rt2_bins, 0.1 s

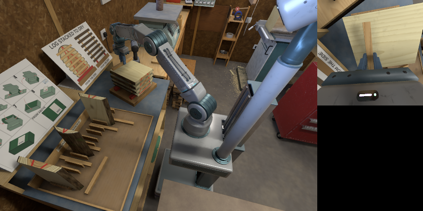R 621 -341 249, -2 -1 -100, -90 43 2, 17. Base. Camera 160 547 844, 14 -67 -73, -97 -23 2

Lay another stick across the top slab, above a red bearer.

0 131 123 124 127 128 133 255 128 128 128
